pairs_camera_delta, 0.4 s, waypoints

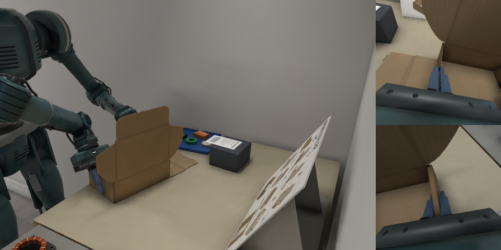R -248 186 951, 40 91 -10, -71 24 -66, 10. L -110 119 1093, 57 73 -36, -72 24 -65, 2. Base. Camera 1408, 3 -93 -37

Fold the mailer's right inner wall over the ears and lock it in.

R: position x=+1 y=+1 z=+0 rotation rx=-0.1 ry=+0.0 rz=-0.3 grip=-5 | L: position x=+0 y=+1 z=-1 rotation rx=+0.2 ry=-0.1 rz=+0.4 grip=+26 | base forward=+0 left=+0 turn_left=+0.0
